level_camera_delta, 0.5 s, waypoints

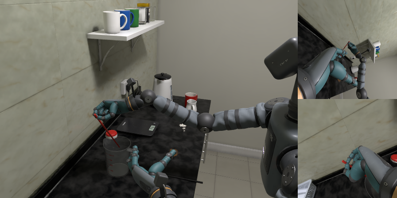R -200 459 864, -64 47 -61, -70 -2 72, 0, tips 18 38 106, 19 53 108, 7 45 62, -10 43 56, -22 42 51. L 19 430 612, 30 -17 94, 93 -16 -33, 96, tips 15 12 123, 21 -106 124, 4 -106 125, -13 -107 122, -28 -104 102. Camera 752, 1 39 92, 100 -1 0

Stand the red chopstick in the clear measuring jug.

R508590508499500499501t503516491i504484487m500500500r500499500l500500500 L500500500500500500500
